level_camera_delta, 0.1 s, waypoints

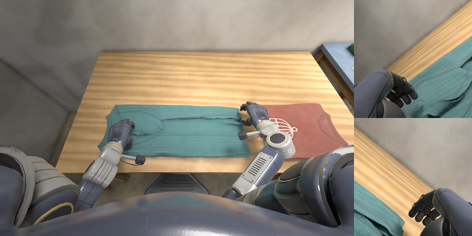R 313 574 320, 0 92 40, 0 -40 92, 43, tips 15 18 124, 21 75 125, 4 75 125, -12 76 122, -28 78 109. L -200 573 231, 0 93 36, 0 36 -93, 42, tips 15 -18 125, 21 -75 126, 4 -75 126, -13 -75 122, -28 -77 109. Base. Head 0 62. Camera 1434, 0 88 47, 100 0 0

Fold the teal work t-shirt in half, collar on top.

R505473501504500500499t500501500i500500500m500499501r500499500l500500500 L494474506503500500501t500501500i500499500m500500500r500499500l500500500 B501500500 E498498
